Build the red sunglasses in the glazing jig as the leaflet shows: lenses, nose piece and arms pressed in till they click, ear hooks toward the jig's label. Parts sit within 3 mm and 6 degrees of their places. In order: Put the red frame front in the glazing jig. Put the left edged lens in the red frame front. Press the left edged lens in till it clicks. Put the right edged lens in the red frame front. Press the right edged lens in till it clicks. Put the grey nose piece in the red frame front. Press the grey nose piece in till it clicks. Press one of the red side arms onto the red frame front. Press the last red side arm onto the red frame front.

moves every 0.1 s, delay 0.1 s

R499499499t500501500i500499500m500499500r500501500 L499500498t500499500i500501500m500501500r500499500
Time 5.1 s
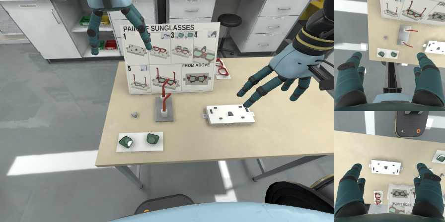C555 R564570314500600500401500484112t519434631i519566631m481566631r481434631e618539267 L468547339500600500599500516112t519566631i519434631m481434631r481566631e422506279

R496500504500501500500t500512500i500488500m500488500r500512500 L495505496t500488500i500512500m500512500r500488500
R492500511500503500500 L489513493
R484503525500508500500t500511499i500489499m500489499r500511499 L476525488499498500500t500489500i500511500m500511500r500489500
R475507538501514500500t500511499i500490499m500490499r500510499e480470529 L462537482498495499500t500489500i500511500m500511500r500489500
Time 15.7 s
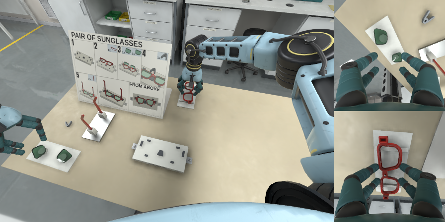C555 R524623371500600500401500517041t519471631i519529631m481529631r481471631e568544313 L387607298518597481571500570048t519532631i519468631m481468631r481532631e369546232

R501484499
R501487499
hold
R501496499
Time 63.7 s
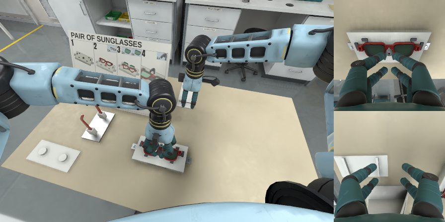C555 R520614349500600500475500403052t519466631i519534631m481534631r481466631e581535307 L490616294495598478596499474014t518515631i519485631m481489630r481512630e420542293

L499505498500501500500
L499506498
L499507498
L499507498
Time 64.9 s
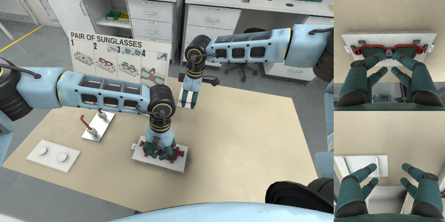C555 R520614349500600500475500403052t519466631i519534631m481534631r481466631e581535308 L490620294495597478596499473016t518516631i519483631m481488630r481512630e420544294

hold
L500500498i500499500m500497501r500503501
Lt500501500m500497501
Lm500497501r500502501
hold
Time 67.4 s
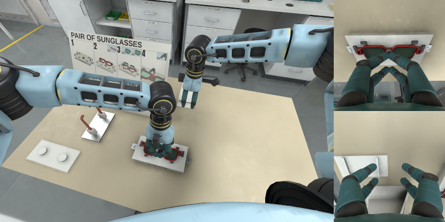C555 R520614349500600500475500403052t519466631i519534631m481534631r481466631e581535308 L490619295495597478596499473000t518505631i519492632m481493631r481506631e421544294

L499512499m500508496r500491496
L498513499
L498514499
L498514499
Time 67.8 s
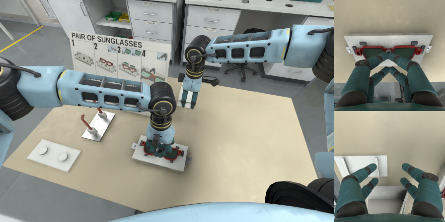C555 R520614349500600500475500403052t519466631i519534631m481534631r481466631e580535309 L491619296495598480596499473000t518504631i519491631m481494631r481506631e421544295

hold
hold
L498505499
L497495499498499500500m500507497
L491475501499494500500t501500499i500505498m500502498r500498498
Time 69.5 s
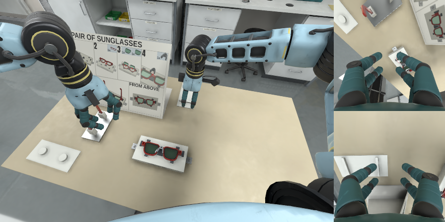C555 R520614349500600500475500403052t519466631i519534631m481534631r481466631e581535308 L450584308507600495572498570029t519523631i519477631m481477631r481523631e384529265

L444490516502463506500e487500477
L452498513501469505500
L462505510501477504500
L476511506501487503500
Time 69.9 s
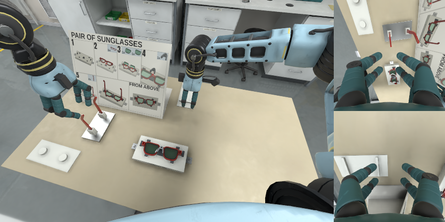C555 R520614349500600500475500403052t519466631i519534631m481534631r481466631e581535308 L430580313503600499535500594029t519523631i519477631m481477631r481523631e378529256

L488513503
L497512500
L500509499
L501506499
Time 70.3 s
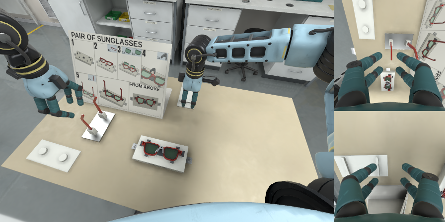C555 R520614349500600500475500403052t519466631i519534631m481534631r481466631e581535308 L424584315501600500524500597029t519523631i519477631m481477631r481523631e377531254

hold
hold
hold
hold
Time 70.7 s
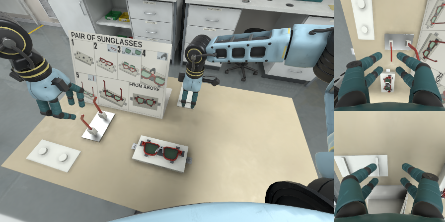C555 R520614349500600500475500403052t519466631i519534631m481534631r481466631e581535308 L424586315500600500524500597029t519523631i519477631m481477631r481523631e377532255

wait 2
L500500499
L501501499
L504505500
L507511501499501500500
L508520501
L507526501t500494500i500505500m500505500r500495500
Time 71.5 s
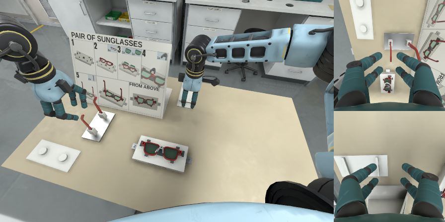C555 R520614349500600500475500403052t519466631i519534631m481534631r481466631e581535308 L426588316500600500525500597029t519523631i519477631m481477631r481523631e377532256

L505531500500501500500
L502532499t500495500i500505500m500505500r500495500
L501533499t500497499i500504499m500504499r500496499
L500532498t500491497i500512496m500512496r500488496
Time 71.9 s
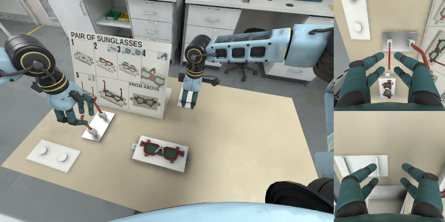C555 R520614349500600500475500403052t519466631i519534631m481534631r481466631e581535308 L427599316500600499526501597019t519517631i519482631m481482631r481518631e378535258

L501529499t500495500i500505500m500505500r500495500
L501524499t500497501m500503501e501504504
L501516499t500498501i500501502m500501502r500499502
L500508499t500496500i500503501m500503501r500497501
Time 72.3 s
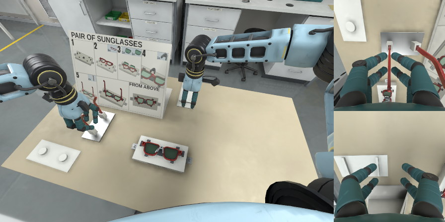C555 R520614349500600500475500403052t519466631i519534631m481534631r481466631e581535308 L427609316500600499526501597007t519511631i519488631m481488631r481512630e378538259

Lt500495500i500504500m500505500r500496500
Lt500495500i500505500m500505500r500495500
Lt500501500i500501500m500505500r500495500
Lt500499500i500502500m500502500r500497500
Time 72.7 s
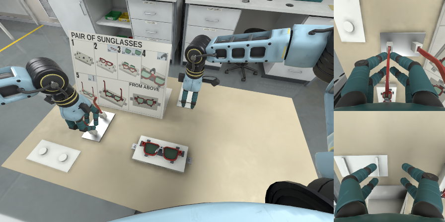C555 R520614349500600500475500403052t519466631i519534631m481534631r481466631e581535308 L427610316500600499526500597001t519507632i519490632m481493631r481508631e378538260

Lt500491495i500514493m500512493r500489494
Lt500482491i500525486m500523486r500478486
L500498499t500479488i500531480m500529480r500472481
L500495499
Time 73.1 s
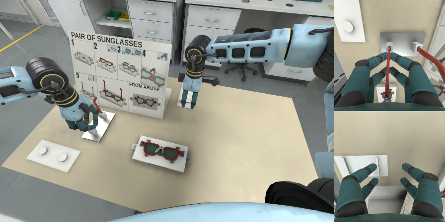C555 R520614349500600500475500403052t519466631i519534631m481534631r481466631e581535308 L427610316500600499526500597000t519506630i519491631m481495630r481505630e378538260

L501490499m500527481
L501485498
L501479499
L500475499
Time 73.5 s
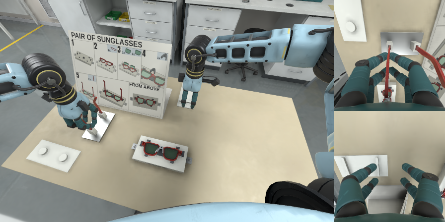C555 R520614349500600500475500403052t519466631i519534631m481534631r481466631e581535308 L427607316500600500526500597000t519506630i519492631m481496630r481505630e378537259

L500473499
L500474499
L501478499
L501484499
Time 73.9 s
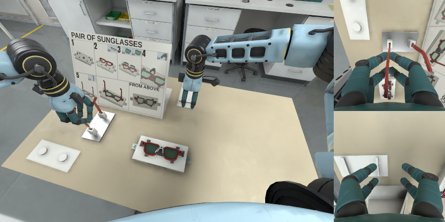C555 R520614349500600500475500403052t519466631i519534631m481534631r481466631e581535308 L427598316500600500526500597000t519506630i519492631m481496630r481505630e377535258

L501491499
hold
hold
hold
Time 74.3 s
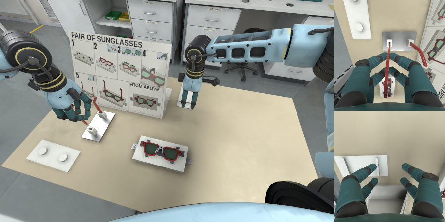C555 R520614349500600500475500403052t519466631i519534631m481534631r481466631e581535308 L427595316500600499526500597000t519506630i519491631m481496630r481505630e378534258

hold
hold
L501499499
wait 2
L506496497500504500500
L514492495500510500500
L528490491500519500500
L541489487499527500500
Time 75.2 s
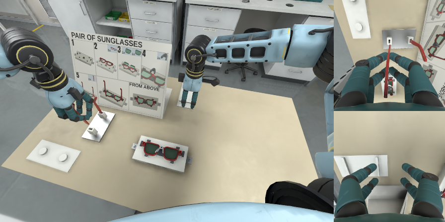C555 R520614349500600500475500403052t519466631i519534631m481534631r481466631e581535308 L430593315500600499532500595000t519506630i519491631m481496630r481505630e378533258

L551491483499533500500e519487524
L557492481498535500500e524486528
L561494480498535499500e529487531
L563495479498535499500
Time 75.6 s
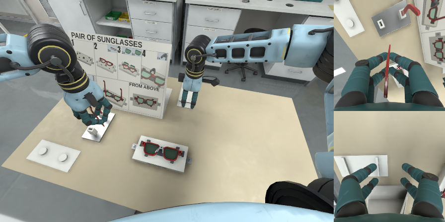C555 R520614349500600500475500403052t519466631i519534631m481534631r481466631e581535308 L447590310499600498565502576000t519506630i519492631m481496630r481505630e384529265

L563497479498535499500
L563498479498535500500
L564500479499534500500
L564501479499534500500
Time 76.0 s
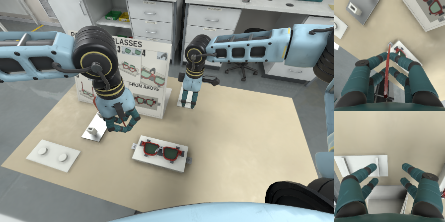C555 R520614349500600500475500403052t519466631i519534631m481534631r481466631e581535308 L468589303497600497590504543000t519506630i519492631m481496630r481505630e396526277

L564503478499534499500e555498528
L564504479498534499500
L563506479499533499500t500482490i500531480m500527482
L559509480499531500500
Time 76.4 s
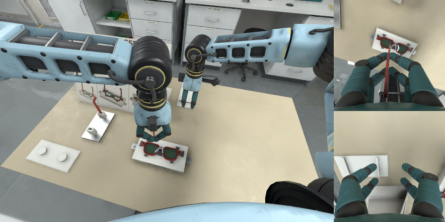C555 R520614349500600500475500403052t519466631i519534631m481534631r481466631e581535307 L490590296495600496600505503000t519506630i519492631m481496630r481505630e415524287

L549514483500524500500
L537517487500517499500
L522518491
L510516495
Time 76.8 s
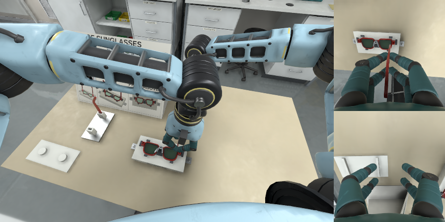C555 R520614349500600500475500403052t519466631i519534631m481534631r481466631e580535308 L506595291493600497597506476000t519506630i519492631m481496630r481505630e433527292

L502513498
L500510499
L500506499
L500504499
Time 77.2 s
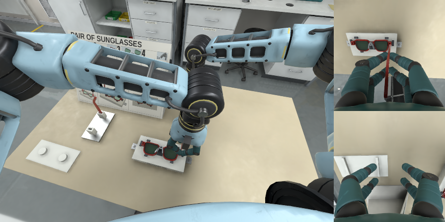C555 R520614349500600500475500403052t519466631i519534631m481534631r481466631e580535307 L508599290494600497597505474000t519506630i519492631m481496630r481505630e436530293

hold
hold
hold
hold
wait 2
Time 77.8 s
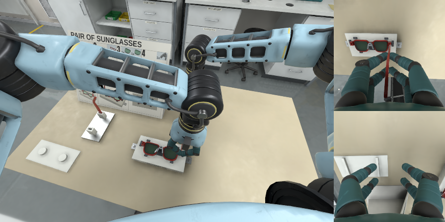C555 R520614349500600500475500403052t519466631i519534631m481534631r481466631e580535307 L508600290494600497597505474000t519506630i519492631m481496630r481505630e436530293

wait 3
L498499499
hold
hold
L498500498
hold
hold
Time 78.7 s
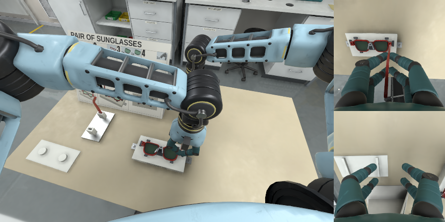C555 R520614349500600500475500403052t519466631i519534631m481534631r481466631e580535307 L508600290494600497597505474000t519506630i519492631m481496630r481505630e436530293

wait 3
L499501499
L499503499500501501500
L499506499
L499507499
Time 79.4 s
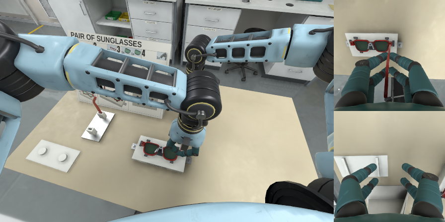C555 R520614349500600500475500403052t519466631i519534631m481534631r481466631e580535308 L508601290494600497596505474000t519506630i519492631m481496630r481505630e436530293

L499506499i500531479
L499504499
L499504498
L499504498
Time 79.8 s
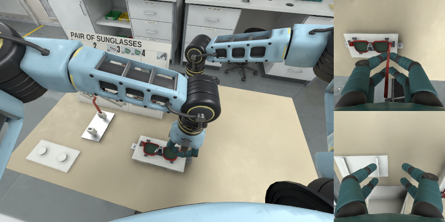C555 R520614349500600500475500403052t519466631i519534631m481534631r481466631e580535307 L507603290493600497596506474000t519506630i519492631m481496630r481505630e437531293

L499505498
L499505499
L499507499
L499508499
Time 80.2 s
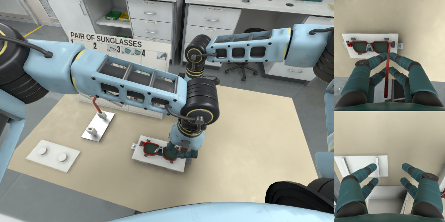C555 R520614349500600500475500403052t519466631i519534631m481534631r481466631e580535307 L507605290493600497596506474000t519506630i519492631m481496630r481505630e437532294

L499508499
L499509499
L499511499
L499512499500500500500
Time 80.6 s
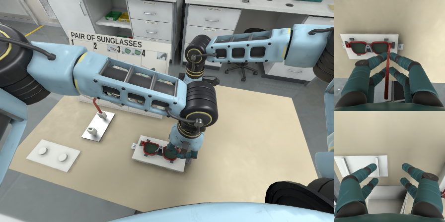C555 R520614349500600500475500403052t519466631i519534631m481534631r481466631e580535308 L508606291494600498596506474000t519506630i519492631m481496630r481505630e437533294

Lt500481489i500529481
hold
hold
hold
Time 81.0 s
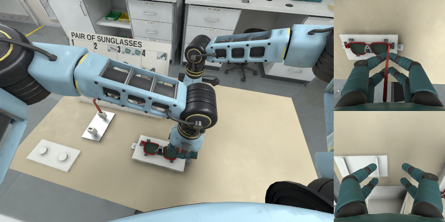C555 R520614349500600500475500403052t519466631i519534631m481534631r481466631e580535308 L508607291494600499596506474000t519504629i519491630m481496630r481505630e437533295

L497505500
L497501500t500487493i500524487m500521487r500479487
L498501500t500496498i500509496m500508496r500493496
Lt500501500i500499500m500499500r500501500
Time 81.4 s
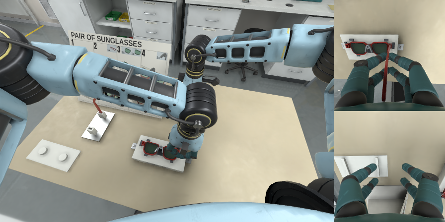C555 R520614349500600500475500403052t519466631i519534631m481534631r481466631e580535308 L507607291494600499596506474000t519505629i519490630m481495630r481506630e437533294

Lt500503500i500497500m500497500r500503500
Lt500504500i500495500m500495500r500504500
Lt500512501i500489500m500488500r500511500
L499499498t500514502i500492501m500488501
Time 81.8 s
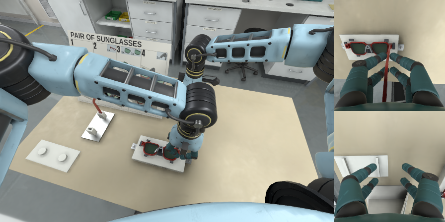C555 R520614349500600500475500403052t519466631i519534631m481534631r481466631e580535307 L507607290493600498596506474006t519509629i519486630m481491630r481510630e437533294

Lt500509502i500496501r500508501
Li500499500
Lr500503500
L499498499
L499492499m500499500r500501500
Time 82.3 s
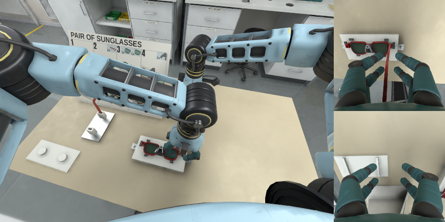C555 R520614349500600500475500403052t519466631i519534631m481534631r481466631e580535307 L507607290493600498596506474024t519520631i519480631m481481631r481519631e437533294

L499482499
L499467499
L499454499500499500500t500503500i500497500m500497500r500503500
L496447501500497500500m500497500
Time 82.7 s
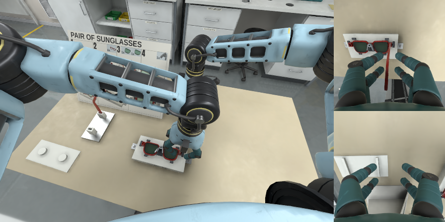C555 R520614349500600500475500403052t519466631i519534631m481534631r481466631e580535307 L507602290494600498596506474024t519520631i519480631m481480631r481520631e436531293

L490446504500493500500
L476456512500483499500e473480490
L460469520500472499500
L448481527501465499500
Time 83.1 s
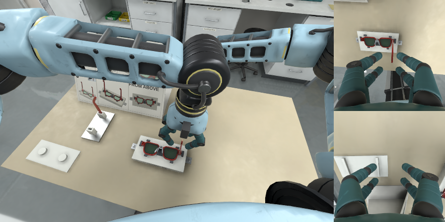C555 R520614349500600500475500403052t519466631i519534631m481534631r481466631e580535308 L504584292494600498598505482029t519523631i519477631m481477631r481523631e431524291

L442487531501463499500
L440490532501464500500
L439491533501464500500
L438493533501465500500
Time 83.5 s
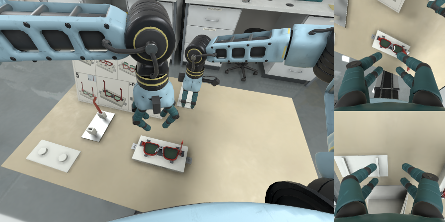C555 R520614349500600500475500403052t519466631i519534631m481534631r481466631e581535307 L489579301497600497598503518029t519523631i519477631m481477631r481523631e414521285

L438495533501465500500
L437496533501465501500
L437497534501465501500e471503479
L437499534502465501500
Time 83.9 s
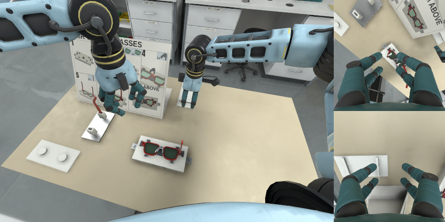C555 R520614349500600500475500403052t519466631i519534631m481534631r481466631e581535308 L466576314500600497579502561029t519523631i519477631m481477631r481523631e399523278

L438501534502466501500
L439503533502466501500
L442506531502468502500
L450511526501474502500
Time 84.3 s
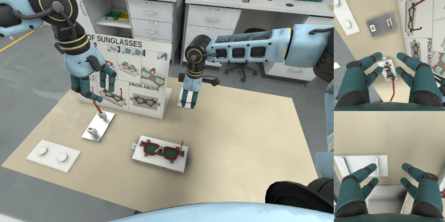C555 R520614349500600500475500403052t519466631i519534631m481534631r481466631e581535308 L445576326501600499549501587029t519523631i519477631m481477631r481523631e391525272

L461515520501482502500
L477517512501490501500
L489516506
L497513501
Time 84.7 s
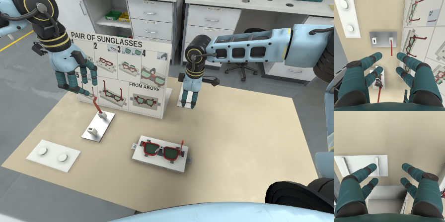C555 R520614348500600500475500403052t519466631i519534631m481534631r481466631e581535307 L430581334500600499526501597029t519523631i519477631m481477631r481523631e388528270

L499510499
L500506499
L500504499
hold
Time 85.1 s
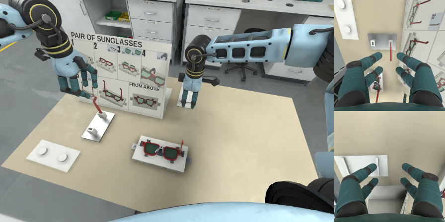C555 R520614348500600500475500403052t519466631i519534631m481534631r481466631e581535307 L429585335500600500525500597029t519523631i519477631m481477631r481523631e388530270

hold
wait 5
L502499499
hold
hold
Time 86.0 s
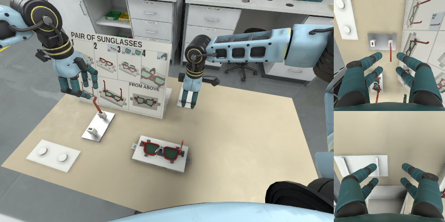C555 R520614348500600500475500403052t519466631i519534631m481534631r481466631e581535307 L429585335500600500525500597029t519523631i519477631m481477631r481523631e388530270

hold
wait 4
L503505499500501500500
L506512500
L507521500500502500500
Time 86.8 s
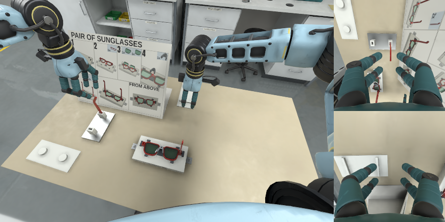C555 R520614348500600500475500403052t519466631i519534631m481534631r481466631e581535307 L430586335500600500525500597029t519523631i519477631m481477631r481523631e388530271

L506527500t500495500i500505500m500505500r500495500
L504531499e502508505
L502532499t500495500m500505500r500495500
L500533498t500499500i500501500m500502500r500499500
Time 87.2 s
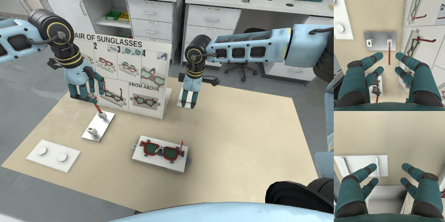C555 R520614348500600500475500403052t519466631i519534631m481534631r481466631e581535307 L432594335500600500527500596023t519519631i519480631m481480631r481520631e388533272

L500532498t500494498i500508497m500509497r500492497
L500529499t500495500i500504500m500505500r500496500
L500524499m500504500r500496500
L500516499t500497501i500502501m500502501r500498501
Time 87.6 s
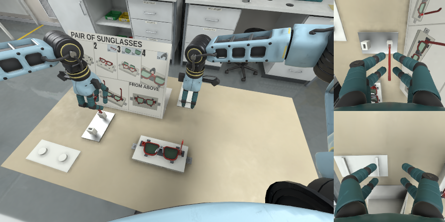C555 R520613348500600500475500403052t519466631i519534631m481534631r481466631e581535307 L432604335500600500526500596014t519515630i519485630m481485630r481515630e389536274

L500509499t500496501i500503501m500504501r500497501
Lt500495500i500504500m500504500r500496500
Lt500494500i500504500m500505500r500496500
Lt500495500i500505500m500505500r500495500
